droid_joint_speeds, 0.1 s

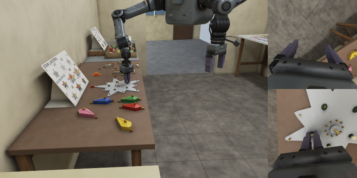R joints 74 29 -116 91 -56 -14 -115, 427 -170 27, 0 0 -100, 100 -8 0, 13. L joints -4 108 -17 129 -62 1 37, 300 450 244, 0 0 -100, 100 0 0, 94. Torso joints 666. Base. Camera 1183 987 545, -53 -75 -39, -81 59 -4

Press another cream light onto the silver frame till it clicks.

[-0.06, -0.04, -0.02, -0.09, 0.06, -0.01, -0.04, 1.00, 0.01, 0.01, -0.02, 0.00, 0.01, 0.00, 0.00, 0.00, 0.000, 0.000, 0.000, 0.00]
